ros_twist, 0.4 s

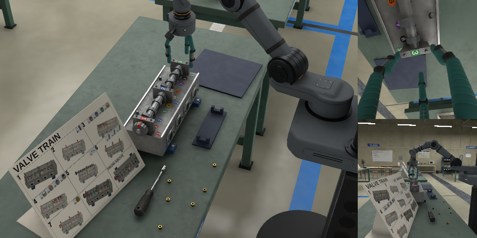R 642 -181 157, 0 -5 -100, 86 52 -2, 88. Base. Camera 58 1404 1320, 27 -70 -66, -93 -36 1

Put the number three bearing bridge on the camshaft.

twist: {linear: {x: -0.001, y: -0.001, z: 0.000}, angular: {x: 0.00, y: 0.00, z: 0.00}}
gripper: {position: 0.098}
cmd_vel: {linear: {x: 0.000, y: 0.000}, angular: {z: 0.000}}
